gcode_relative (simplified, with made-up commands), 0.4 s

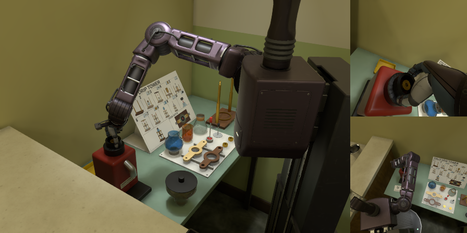R 529 -205 249, -1 0 -100, 54 -84 -1, 51, tips 13 8 104, 20 72 105, 5 71 105, -8 33 51, -18 33 47. Base. Camera 241 658 860, 6 -86 -50, -100 -7 0

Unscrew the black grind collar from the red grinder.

G91 G1 X0.6 Y0.6 Z0.1 A0.6 B-0.1 C45.4 S36.2
M100 (thumb) -0.9 1.0 0.0
M100 (index) 0.9 0.1 0.0
M100 (ring) 0.1 -0.1 -2.2
M100 (little) 0.0 1.0 -2.1
